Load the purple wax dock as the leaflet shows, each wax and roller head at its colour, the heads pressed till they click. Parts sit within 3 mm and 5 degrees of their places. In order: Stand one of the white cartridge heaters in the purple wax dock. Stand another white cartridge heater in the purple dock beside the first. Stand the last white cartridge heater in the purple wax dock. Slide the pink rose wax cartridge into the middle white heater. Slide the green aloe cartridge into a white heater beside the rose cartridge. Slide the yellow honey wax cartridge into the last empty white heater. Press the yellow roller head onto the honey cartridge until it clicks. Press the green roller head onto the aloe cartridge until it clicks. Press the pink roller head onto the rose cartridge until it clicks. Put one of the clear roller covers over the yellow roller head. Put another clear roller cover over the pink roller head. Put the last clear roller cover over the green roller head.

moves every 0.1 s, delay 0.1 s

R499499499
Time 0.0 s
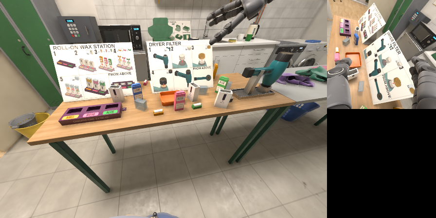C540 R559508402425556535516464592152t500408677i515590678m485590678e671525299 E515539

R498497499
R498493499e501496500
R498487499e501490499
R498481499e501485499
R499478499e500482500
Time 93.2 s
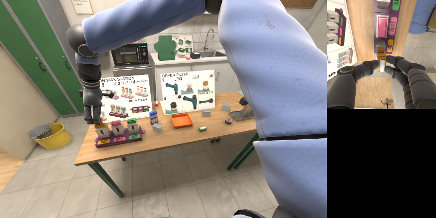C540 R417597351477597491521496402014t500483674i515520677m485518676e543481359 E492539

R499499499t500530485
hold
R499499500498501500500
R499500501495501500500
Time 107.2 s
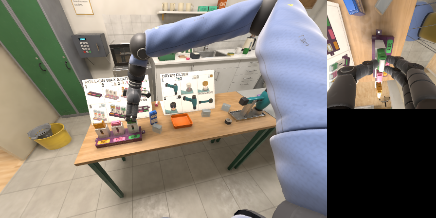C540 R458604361475595483522488403014t500482675i515519677m485517677e585495366 E492539

R500514498t500534481i500470487m500471487
hold
hold
R500506498501501499500
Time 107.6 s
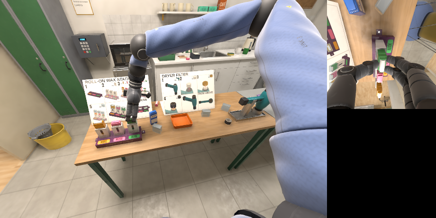C540 R458604361475595482522487403014t500483674i515520677m485518677e586496367 E492539

R500500498t500526487i500477491m500477491
R500500497t500509497i500492498m500492498
Rt500499500i500501500m500501500
Rt500498500i500502500m500502500
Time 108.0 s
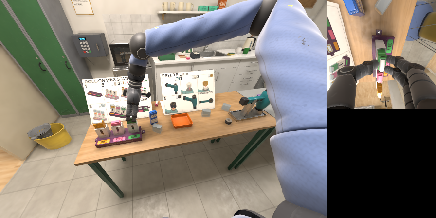C540 R458603360475595482521488403016t500481675i515521678m485519677e586495365 E492539

R499501498t500498500i500503500m500503500
Rt500497500i500503500m500504500
Rt500492501i500506500m500508501
Rt500490501m500508500
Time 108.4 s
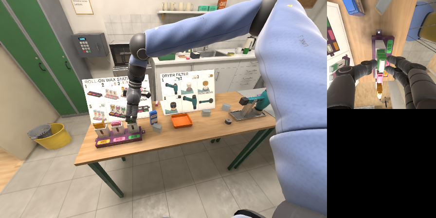C540 R458604360475595483521488403025t500476675i515525678m485523677e586495366 E492539

Rt500494501m500505500
Rm500502500
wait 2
R501493500
R502485502500502499500
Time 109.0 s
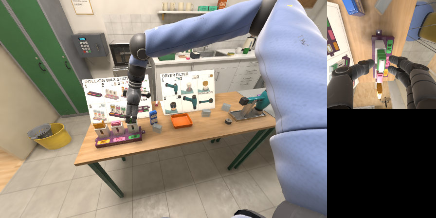C540 R458603360475595483521488403036t500470676i515528678m485528678e586494365 E492539

R505474507499506498500e507487492
R507467514498511497500m500501500e508484490
R511460523497516496500t500503500i500498500m500498500e509483489
R513457532496521495500t500499500i500501500m500501500e507483489
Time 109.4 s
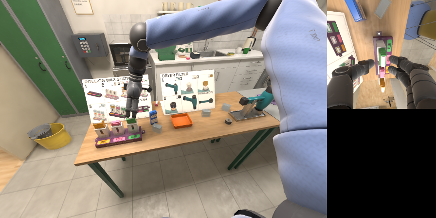C540 R461592365476596484509486401036t500470676i515528678m485529678e589488361 E492539

R514458539496523494500t500503500i500497500m500498500e503483489
R514461544496525494500t500499500i500501500m500500501e498484491
R514466547497525494500
R514469550499525495500
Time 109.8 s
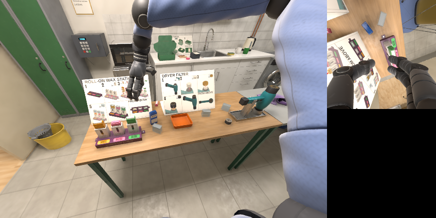C540 R467575382478596485474480406033t500472676i515527678m485528678e590481357 E492539

R515473552500526495500e492489495
R516474553501527496500e491480488
R518477552503527498500e495482489
R520479552505528499500e502492494
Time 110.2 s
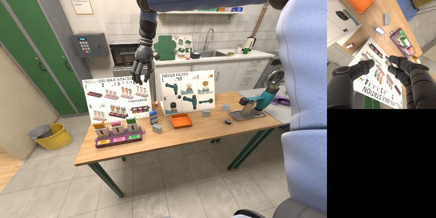C540 R474565405479597492440481422035t500471676i515528678m485528679e587474353 E492539

R521485549506528501500e508503500
R520490545507526502500
R515494533506519502500
R508496519504512501500
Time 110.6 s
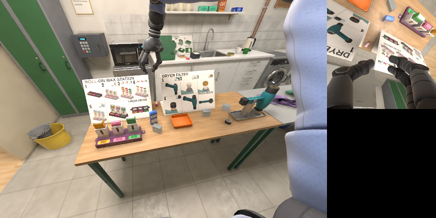C540 R483559425477597507416484449035t500470676i515528678m485528679e591476353 E492539

R502498508502506500500
hold
hold
hold
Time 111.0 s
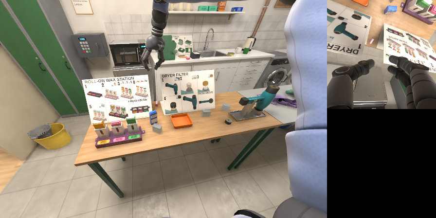C540 R484558429477597511412484455035t500470676i515528678m485528679e592476353 E492539

R503499506
R506500514501501499500
R508504523502504499500
R509509529503507498500
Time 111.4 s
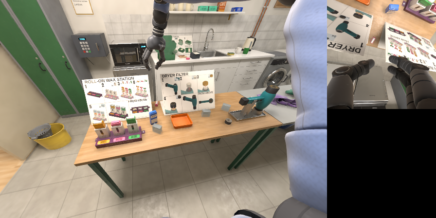C540 R486559433478597512411485456035t500470676i515528678m485528679e590477354 E492539

R510515532504509497500e488508508
R510521532504510497500e488510510
R509529525502510498500e492516513
R509536519500509498500
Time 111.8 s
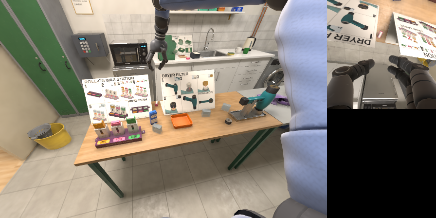C540 R491567447483597518406490468035t500470676i515528678m485528679e586481358 E492539

R507541513498507498500
R504541509495506498500
R497541503492506497500
R490541499490507496500e465524518
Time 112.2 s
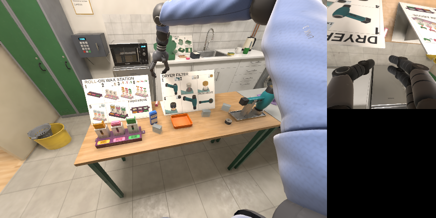C540 R493584452488598514403491478035t500470676i515528678m485528679e580491364 E492539

R482539495487510495500e447524518
R479537493484513493500e432527517
R484538490482513493500e428526513
R492539486482512494500e435523509
